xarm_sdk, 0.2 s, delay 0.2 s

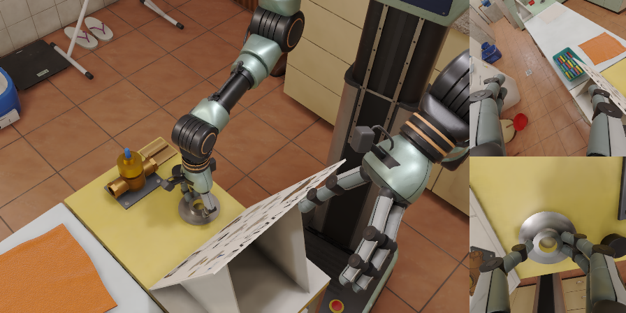R 398 -219 22, 0 0 -100, -36 -93 0, 42, tips 0 -31 146, 12 29 147, -12 28 147. L 590 153 485, 70 -28 -66, -60 -72 -34, 126, tips 0 75 145, 12 -74 147, -12 -74 147. Base. Camera 938 245 1036, -53 -36 -77, -57 82 1
right.set_servo_cartesian([398.0, -219.3, 22.4, -180.0, -0.1, -21.4])
right.set_gripper_position(286)
right.move_thumb(0.0, -30.8, 145.7)
right.move_index(11.5, 28.8, 146.8)
right.move_middle(-11.5, 28.5, 146.9)
left.set_servo_cartesian([590.4, 153.1, 484.5, -153.0, -42.2, -58.7])
left.set_gripper_position(850)
left.move_thumb(0.0, 75.1, 145.4)
left.move_index(11.5, -74.1, 146.5)
left.move_middle(-11.5, -74.1, 146.5)
base.move(0.0, 0.0, 0.0)

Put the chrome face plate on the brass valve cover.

right.set_servo_cartesian([398.6, -221.6, 66.4, -179.9, -0.1, -21.4])
right.set_gripper_position(165)
right.move_thumb(0.0, -13.3, 140.3)
right.move_index(11.5, 16.2, 143.4)
right.move_middle(-11.5, 17.0, 143.5)
left.set_servo_cartesian([590.4, 153.1, 484.6, -153.0, -42.1, -58.7])
base.move(-0.2, 0.0, 0.0)
